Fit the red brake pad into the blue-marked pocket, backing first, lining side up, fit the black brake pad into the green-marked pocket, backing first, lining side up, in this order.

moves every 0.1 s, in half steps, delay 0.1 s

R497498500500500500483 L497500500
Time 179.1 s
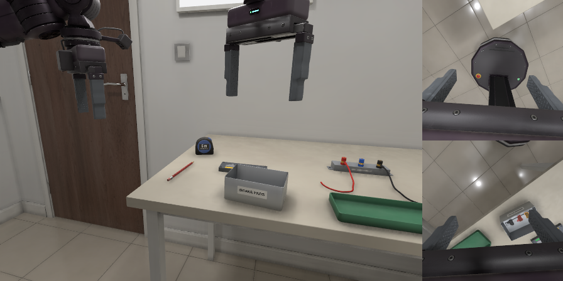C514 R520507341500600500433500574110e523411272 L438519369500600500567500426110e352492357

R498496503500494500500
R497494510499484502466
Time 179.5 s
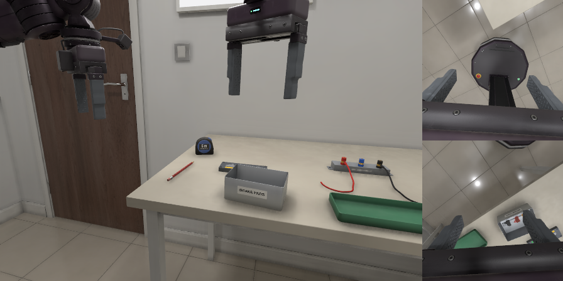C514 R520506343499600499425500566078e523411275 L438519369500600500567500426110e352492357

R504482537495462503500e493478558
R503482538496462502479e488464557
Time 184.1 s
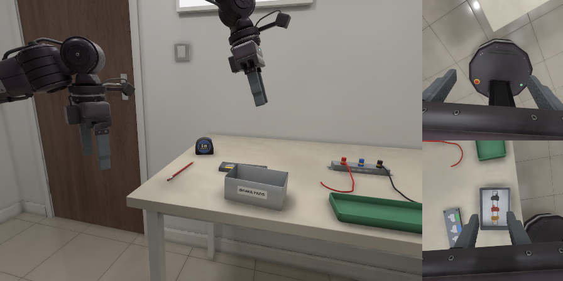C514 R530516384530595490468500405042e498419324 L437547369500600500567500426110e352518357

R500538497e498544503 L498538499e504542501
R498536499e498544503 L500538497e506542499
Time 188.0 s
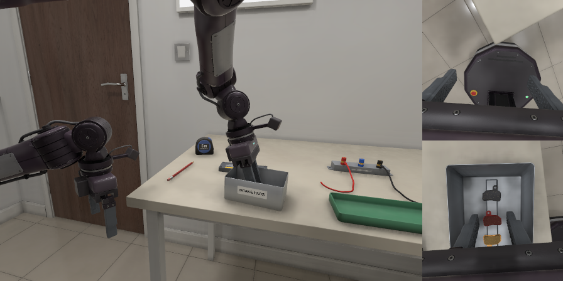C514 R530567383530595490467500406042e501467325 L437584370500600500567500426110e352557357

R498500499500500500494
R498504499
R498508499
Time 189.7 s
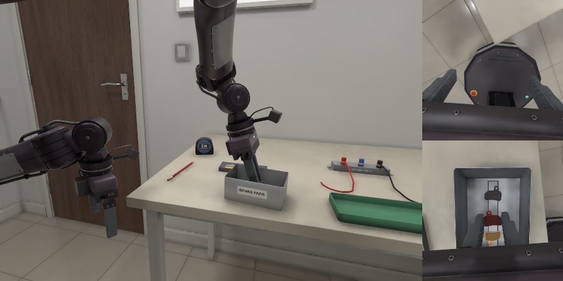C514 R530559384531595491473500404026e501460322 L437584370500600500567500426110e352557357

R500464513500466500500
R499484524500464500500e501498498
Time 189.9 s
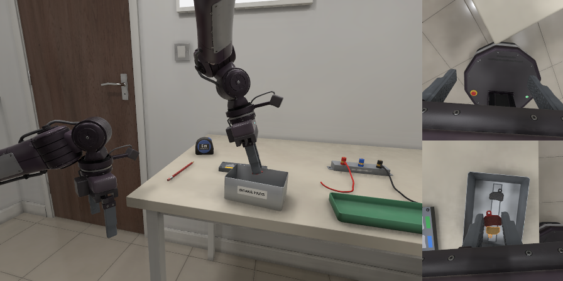C514 R530553385532595495485500401026e501457320 L437584369500600500567500426110e352557357

R497494536500464500500e499512507
R498498542500464500500e496516515
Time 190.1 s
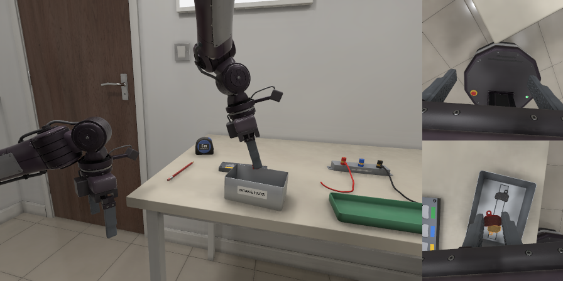C514 R530552388532595499499500400026e501458320 L437584369500600500567500426110e352557357

R497500546500464500500e496522515
R497498549501464498500e494520518
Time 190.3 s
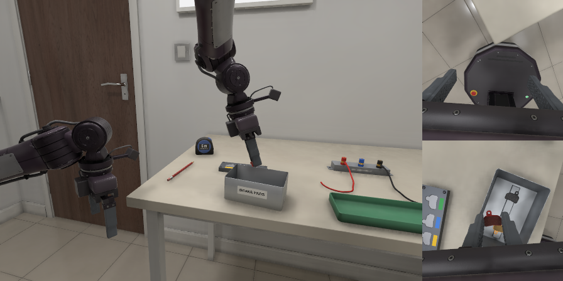C514 R530552393531595503512499401026e500460322 L437584370500600500567500426110e352557357

R497498546501464498500e494520518
R496498548501462498500e494524518
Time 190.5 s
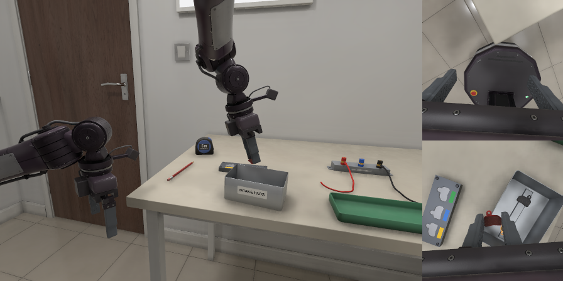C514 R530552399531595508526499403026e500461324 L437584370500600500567500426110e352557357

R496500548500462500500
R497498546500464500500
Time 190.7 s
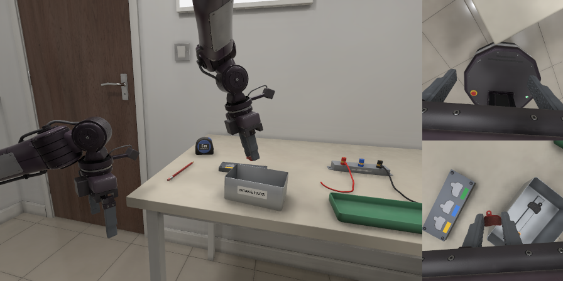C514 R529552404530595512540499408026e498464326 L437584369500600500567500426110e352557357

R497496546503464500500
R497498546503464500500e486526524
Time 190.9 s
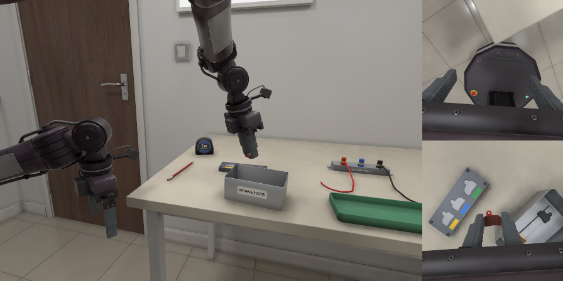C514 R529552409528595516552499414026e497465328 L437584370500600500567500426110e352557357

R497498546500464500500e481534528
R494498546500464500500e475532529
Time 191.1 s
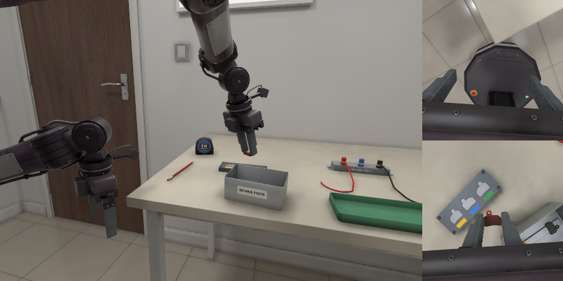C514 R529552415525595520563500422026e495468331 L437584369500600500567500426110e352557357

R494500543501462498500e471532531
R496510538501464498500
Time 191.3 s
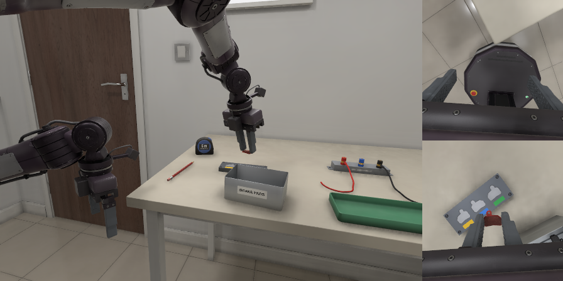C514 R529552420522595523573499432026e492471333 L437584370500600500567500426110e352557357

R496520530502464501500
R495534522500464500500
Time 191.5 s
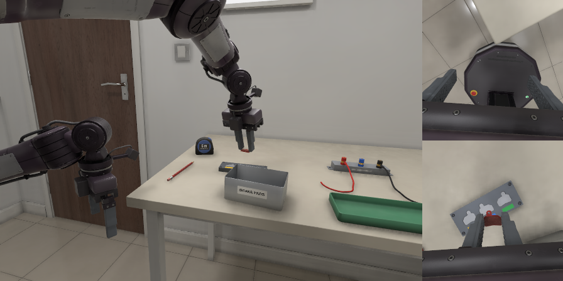C514 R528554424519595526582499443026e489475336 L437584370500600500567500426110e352557357

R496540515501464498500
R495538509501464498500
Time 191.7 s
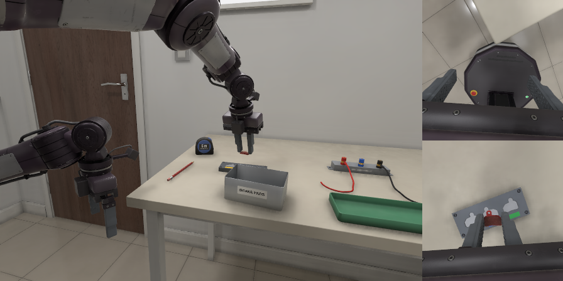C514 R528558427515595528589499455026e488478337 L437584370500600500567500426110e352557357

R496530502502466501500
R497520498502478501500
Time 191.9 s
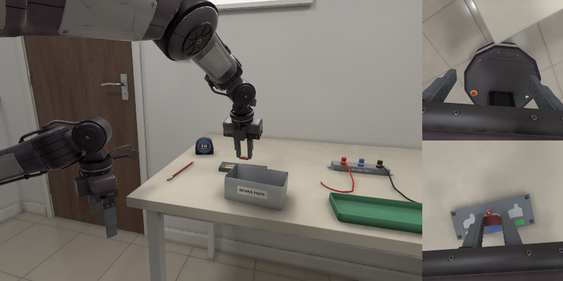C514 R527562428511595530595499468026e489481337 L437584370500600500567500426110e352557357

R501508496500490500500
R497504495
